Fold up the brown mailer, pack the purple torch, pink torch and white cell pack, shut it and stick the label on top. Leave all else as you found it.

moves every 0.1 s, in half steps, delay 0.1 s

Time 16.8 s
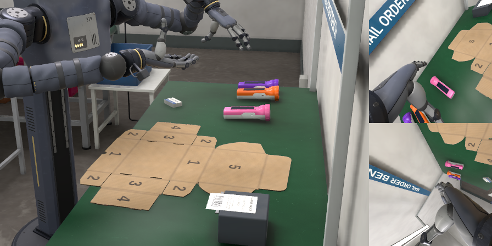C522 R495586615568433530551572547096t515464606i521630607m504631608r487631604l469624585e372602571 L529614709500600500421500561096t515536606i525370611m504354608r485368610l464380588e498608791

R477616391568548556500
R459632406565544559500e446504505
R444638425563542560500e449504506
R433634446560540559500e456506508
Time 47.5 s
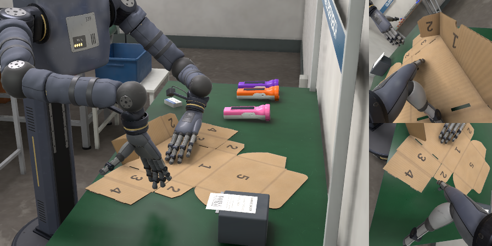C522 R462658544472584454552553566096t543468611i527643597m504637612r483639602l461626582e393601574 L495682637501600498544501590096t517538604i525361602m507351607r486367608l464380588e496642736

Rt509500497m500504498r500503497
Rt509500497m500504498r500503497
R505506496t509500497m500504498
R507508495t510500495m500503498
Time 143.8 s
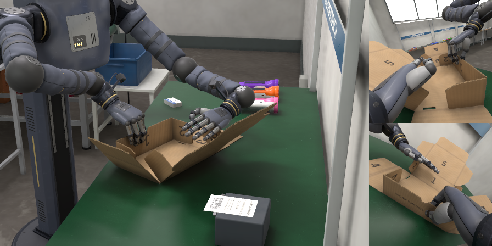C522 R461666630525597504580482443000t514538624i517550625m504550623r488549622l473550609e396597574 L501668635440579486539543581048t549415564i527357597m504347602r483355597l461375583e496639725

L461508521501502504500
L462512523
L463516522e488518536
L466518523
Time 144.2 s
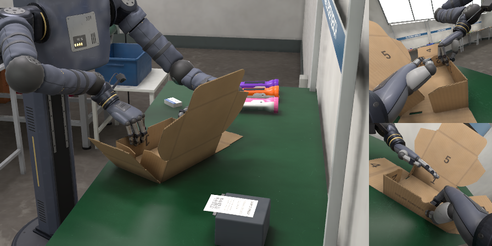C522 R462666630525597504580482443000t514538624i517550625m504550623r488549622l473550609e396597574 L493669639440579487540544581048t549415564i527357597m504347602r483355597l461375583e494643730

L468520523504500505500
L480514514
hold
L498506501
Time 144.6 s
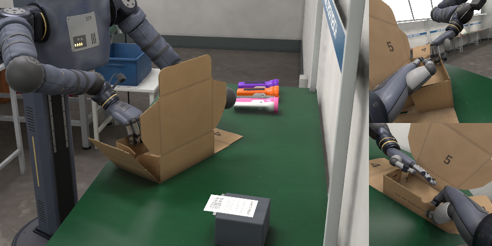C522 R462666630525597504580482443000t514538624i517550625m504550623r488549622l473550609e396597574 L487672644439578487539543581048t549415564i527357597m504347602r483355597l461375583e492646737

L498506501501500502500
L500506500498500501500
L504516494492500490500
L509528490483500478500
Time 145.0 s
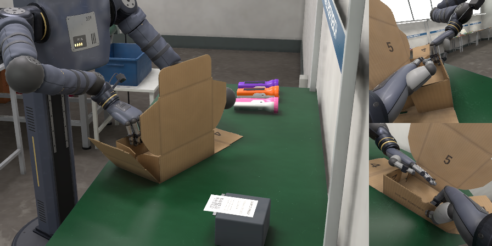C522 R462666630525597504580482443000t514538624i517550625m504550623r488549622l473550609e396597574 L488673643442580485541545580048t549415564i527357597m504347602r483355597l461375583e491646737

L511532490478500474500
L512534491478500476500
L509526495489500487500
hold
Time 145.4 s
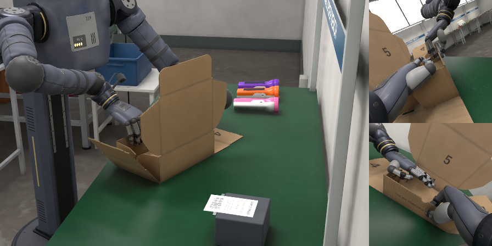C522 R462666630525597504580481442000t515539624i517551625m504551624r488549622l473550609e396597574 L490676641457586473549547573048t548415563i527357597m504347602r483355597l461375583e490647739

Rt501522491i502484493l502499500 Lt500500501
hold
R504502499500500500500t501522491i500486494 Lt500500502
R505500502i496494497 Lt500501502
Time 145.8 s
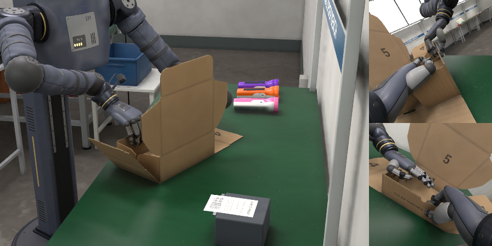C522 R461666629525597504579482442000t517538624i525551626m504550624r488549622l474550609e395597574 L490677641457587474550547573047t549414564i527357597m504347602r483355597l461375583e490647738

Ri496493497
Ri499487495r500497498l500499499
hold
R504502499
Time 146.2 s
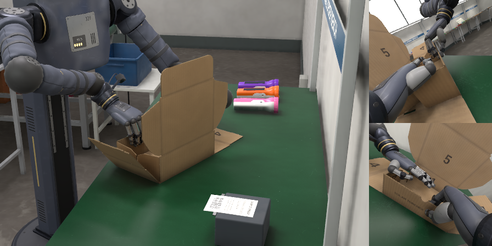C522 R461666630525597504580481443000t516539624i522552626m504551624r487550622l473550609e395598574 L490676641457587474550546573048t548415565i527357597m504347602r483355597l461375583e490647738

hold
Rt500521491i497488495m501496497l500499500
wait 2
Rt500512496i500493498m500497499r501498499l500499500 L499522503
Rt500501500i501499500m500499500r500499500l501500500 L499524503
Rt500499500i501501500m500501500r500501500l500502500 Lt500500499
R502500499t500498500i501506501m500503500r500503500
R503484501t500497500i501506501m500504500r500504500l500504500
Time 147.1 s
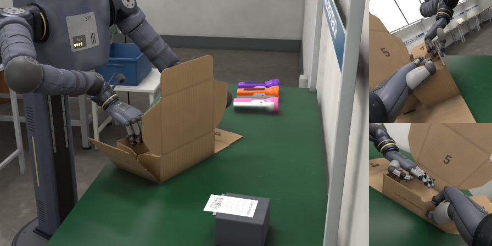C522 R461666630525597504580481443000t516537624i522553626m504552624r487550622l473551609e395597574 L490677641458587474550546573048t548415564i527357597m504347602r483355597l461375583e490647738

R503466501t500493500i500508499m500508501r500510500l499510500 Lt500500501
R503454501t499485500i500519497m500512501r500519500l500518500
R499450498501498502500t499479500i499525496m500522501r500522500l499523500e493464494 Lt500501503
R493452486500494504500t499485500i499519499r501515500l500515501e474454486
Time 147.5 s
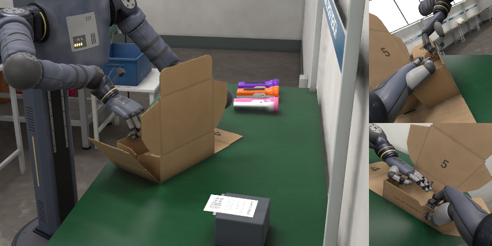C522 R462659630525597504580481443016t516530624i522561626m504561625r487561622l473562609e395594573 L490677641458587474550546573047t548414563i527357597m504347602r483355597l461375583e490647738

R481454473500488504500i499508501m500512500r501511500l500512500e440446477
R466458453500478506500i500501501l500506499e393440476 Le490508502
R454462438502470510500t500499500r500503500l500504499e352440480
R448464434502466510500e337450497
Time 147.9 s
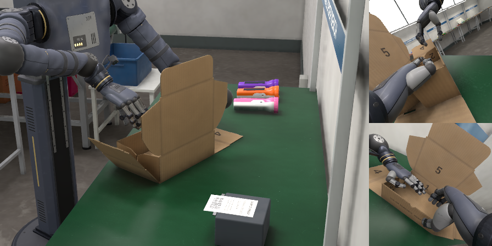C522 R457649625521598506586484451049t515515624i521580625m504579625r488579622l473580610e382583569 L490677641457587474550546573048t548415565i527357597m504347602r483355597l461375583e490647738

R448466434499466509500
R452472435498464505500e352498527
R459482436498464501500e370522534
R462492437497466497500e399528538
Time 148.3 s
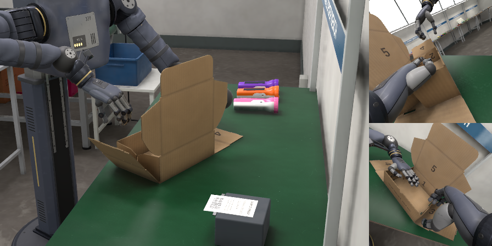C522 R444642611513599510596489475050t515514624i521579625m504579625r488580622l473582609e347576572 L490676641457587474550546573048t548415565i527357597m504347602r483355597l461375583e490647738

R464498439494466496500
R465500440492464496500 Lt500501500
R466500442494464496500
R466500442493464494500
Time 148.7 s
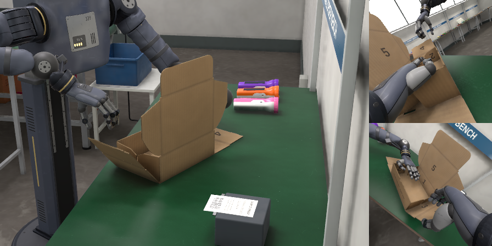C522 R435640596514599510599485504050t515514624i521579625m504579625r488580622l473582609e325583581 L490677641457587474550546573048t548415565i527357597m504347602r483355597l461375583e490647738

R468502442493464494500 Lt501500500
R471510445495464493500
R474518448497464492500
R477526449497464491500 Lt500500501
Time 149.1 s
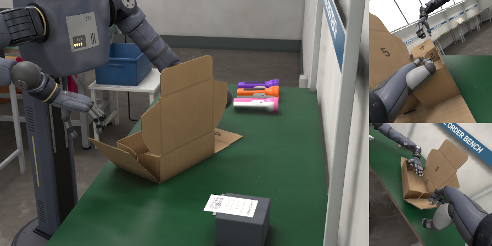C522 R428641585517598510594481527050t515514624i521579625m504579625r488580622l473582609e322584583 L490677641458587474550546573048t549415564i527357597m504347602r483355597l461375583e490647738

R479530450497464491500
R482530451498464490500
R483534453498466490500
R492548460498466490500 Lt500501502
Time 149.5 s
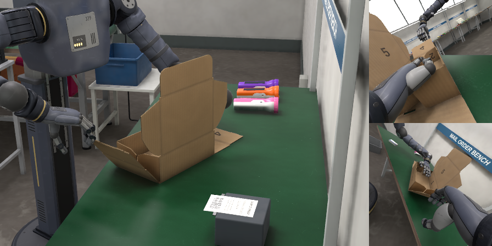C522 R423646574521597513582475551050t515514624i521579625m504579625r488580622l473582609e325584581 L490677641458587474550546573047t549414564i527357597m504347602r483355597l461375583e490647738

R504564471500468489500e563512468 Le490508502
R518580480503470490500e574532468 Lt499501502
R527592492505472490500e578550473
R540566511508482488500e562552483
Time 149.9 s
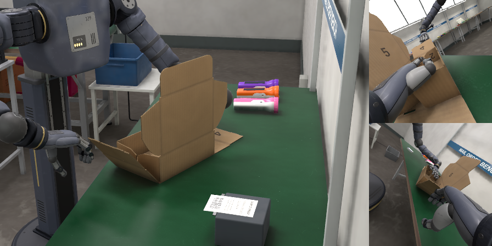C522 R423660567525595520565468569050t515514624i521579625m504579625r488580622l473582609e338586574 L490677641458587474550546573047t549414565i527357597m504347602r483355597l461375583e490648738

R550530531515494488500e538544494
R554502537517498487500e523538500 Lt500501501
R554488536518498485500e518536502
R552480532520498484500e518534502
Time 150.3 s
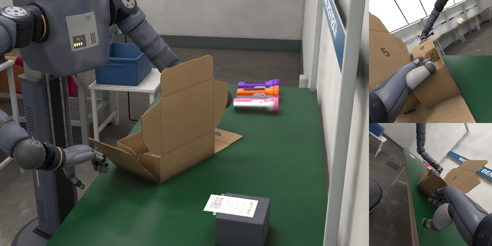C522 R434667574534588533554453570050t515514624i521579625m504579625r488580622l473582609e350599572 L490676641457587474550546574048t548415565i527357597m504347602r483355597l461375583e490647738

R550474531522500483500e513538506
R549472533521500482500e512544508 Lt501500500
R546472532519500482500e512546510
R546474532518498485500e515546512
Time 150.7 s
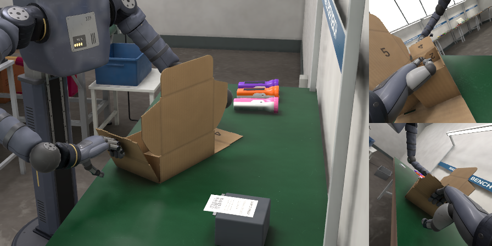C522 R445661582544577546546436561050t515514624i521579625m504579625r488580622l473582609e353608574 L490677641458587474550546574048t549415565i527357597m504347602r483355597l461375583e490647738

R542476533517498487500e515542512
R528484524512500491500m499501500
R512496508 Lt499500501
hold
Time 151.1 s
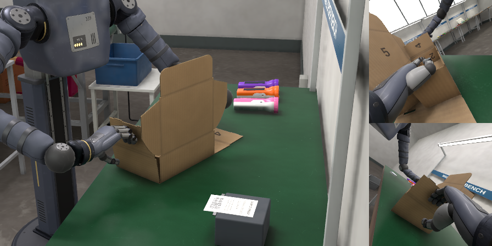C522 R452656588550568554541427555049t515514624i521579625m504579625r488580622l473582609e355613575 L490677641458587474550546573047t549414564i527357597m504347602r483355597l461375583e490647738

Rm500501501
R504502499 Lt500501501
hold
R504502499
R506504498
hold
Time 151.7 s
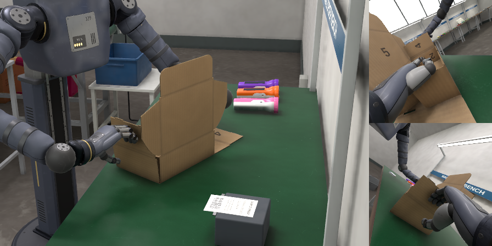C522 R452656588550568554540427555050t515514624i521579625m504580626r488580622l473582609e355614575 L490677641458587474550546573047t548414564i527357597m504347602r483355597l461375583e490647738

Rm500500499
Lt500501502
hold
R508498504502500499500
R519492516507500495500
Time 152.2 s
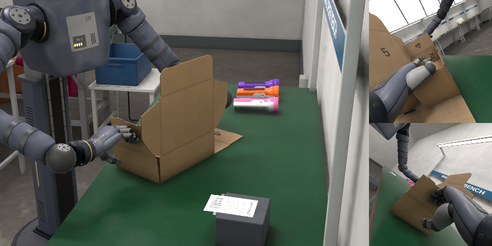C522 R453656588550568554540427555050t515514624i521579625m504579625r488580622l473582609e355614575 L490677641457587474550546573048t548415565i527357597m504347602r483355597l461375583e490647738

R528488528511498494500e508524510
R528488528509498495500m501501500e509530512
R521490522507500495500e504526511 Lt500500501
R513496512503500497500
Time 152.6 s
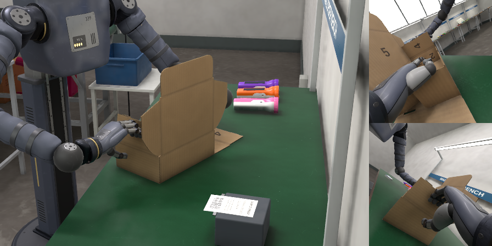C522 R457653593552563558537422551049t515514624i521578625m504580625r488580622l473582609e357618577 L490676641457587474550546574048t549415565i527357597m504347602r483355597l461375583e490647738

Rm499500500 Lt499500500
Ri500503501
Ri500504501
R508500499
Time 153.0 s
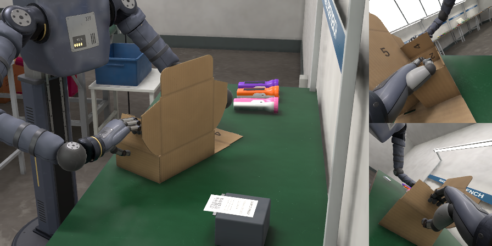C522 R458652595553561559536421550049t515514624i521577625m504580625r488580622l473582609e357620578 L490677641458587474550546573047t548414564i527357597m504347602r483355597l461375583e490647738

R523498500499500503500i500505500e514510503
R533500503495502504500e519516506
R529506510488502507500e513514506
R521506511486502507500i500503500e505506502
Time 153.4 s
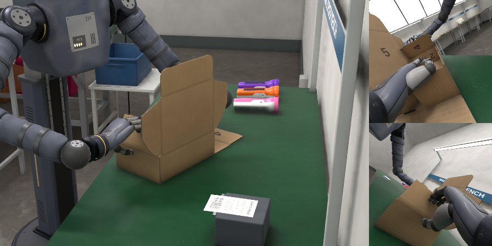C522 R461652595553562558537422551050t515514624i521579625m504580625r488580622l473582609e360622578 L490677641458587474550546573047t548414564i527357597m504347602r483355597l461375583e490647738

hold
R507502502 Lt501500501
R504504500
Ri499502500
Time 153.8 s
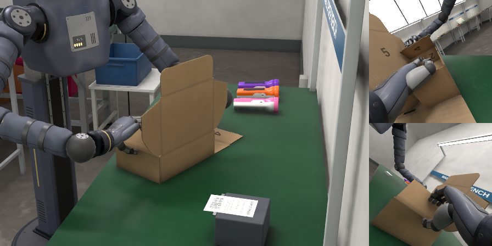C522 R464652596551567553539426555050t515514624i521580625m504580625r488580622l473582609e360622579 L490677641458587474550546573047t548414564i527357597m504347602r483355597l461375583e490647738

Lt498501500
R507508502492500503500 Lt498502500
R513516506479502508500e499498498 Lt498502500
R516520509469504509500i500500501e497496497
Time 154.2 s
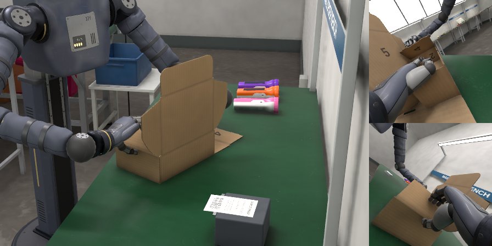C522 R464653596551569552539428557051t515514624i521581625m504580625r488580622l473582609e360622579 L490677641458587474550546573048t547415564i527357597m504347602r483355597l461375583e490647738

R516522509465504509500i500498501
R515522505464506507500i500497500
R514522503465508504500i500496500
R512522504465508504500i500495499
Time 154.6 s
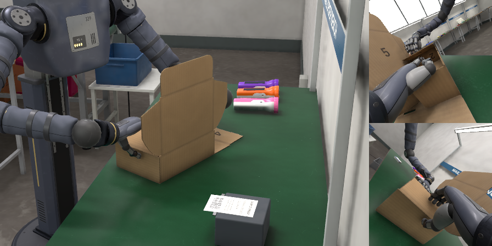C522 R467657598548582532545446571052t515514624i521583626m504580625r488580622l473582609e360620577 L490677641458587474550546573048t546415563i527357597m504347602r483355597l461375583e490648738

R510522503466508506500i500495500
R508522499465510504500i500495500
R505524496465510502500
R502524495464510501500
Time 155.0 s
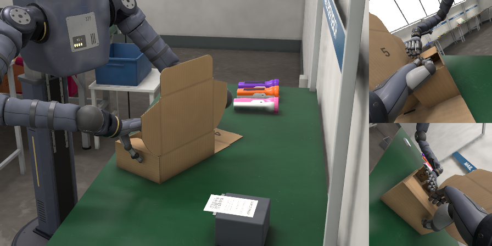C522 R468662598546588506551467579051t515514624i521581626m504580625r488580622l473582609e358615576 L490677641457587474550546573049t546416563i527357597m504347602r483355597l461375583e490647738

R501526491465512498500i500496499
R498530490473510495500
R494534489485504493500e488498502
R494532489493500494500e488500502
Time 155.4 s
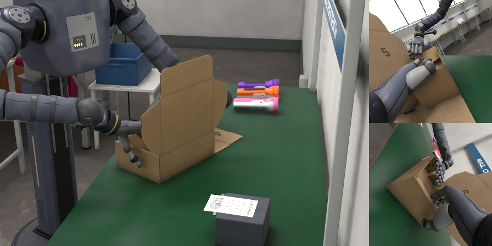C522 R468666596548586481557486581049t515514624i521578625m504580625r488580622l473582609e357612575 L490677641457587474550546573049t546416563i527357597m504347602r483355597l461375583e490648738

R497520491e494504502
R500510496i500498501e498502501
Ri500499501
hold
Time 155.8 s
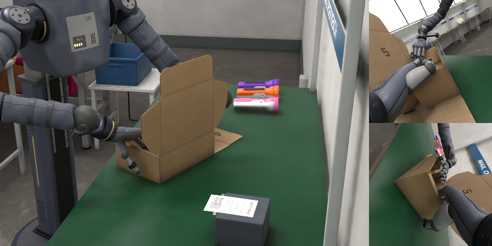C522 R467670595551584479557486581049t515514624i521578625m504580625r488580622l473582609e355612575 L490677641458587474550546574049t547416563i527357597m504347602r483355597l461375583e490647738

R501504497500500500500 Lt500501502
Rt500505500i500499500m500496501r500495500l500495500
R503504497
Rt500505500m500495500r500494500l500495500
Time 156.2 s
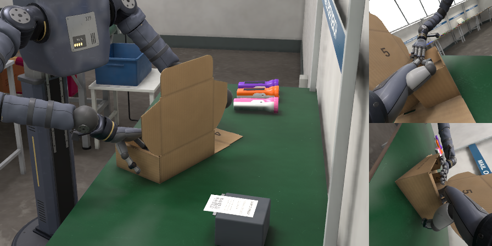C522 R467670595551583479557486581047t515517624i521579626m504578625r488577622l473579609e355612575 L490676641457587474549546574049t547416564i527357597m504347602r483355597l461375583e490647738

R504504499t500504500i500499500m500494500r500494500l500495500 Lt499500501
Rt500504500m500497500r500494500l500495500
Rt500504500m501500500r500494500l500495500 Lt499500500
Rt500504500r500494500l500495500
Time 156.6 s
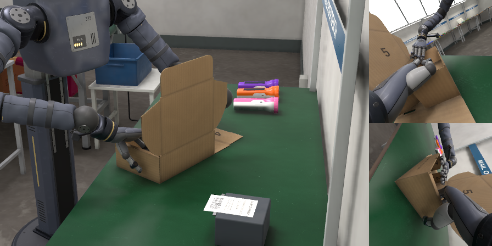C522 R467670595551583479557486581040t515522624i521579626m503575626r488570622l473573609e355612575 L490676641457587474549546574049t546416564i527357597m504347602r483355597l461375583e490647738

Rt500504500r500499499l500495500
Rt500504500l500495500
Rt500504500l500495500 Lt501500500
Rt500504500l500495500
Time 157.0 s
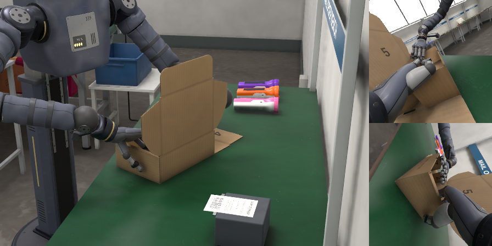C522 R467670595551583479557486581036t515526624i521579626m504575626r487570622l473567609e355612575 L490677641458587474550546574048t546415563i527357597m504347602r483355597l461375583e490647738

Rt500504500r500499500l500495500
Rt500504500r501500500l500495500
Rt500504500r501500500l500495500 Lt500501501
Rt500503500r500499500l500501500
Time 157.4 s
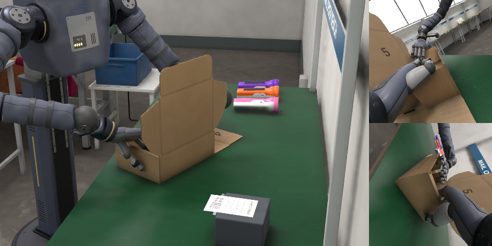C522 R467670595551583479557486581031t515531624i521579626m504575626r488570622l473561609e355612575 L490677641458587474550546573048t547415563i527357597m504347602r483355597l461375583e490647738

Rt500504498i500497499m500498499r499501500l500513500 Lt499501502
Rt501516494i500490498m500494498
Rt503526489i500484497m500491498r500501500
Rt503528488i500483497m500491498r500499500
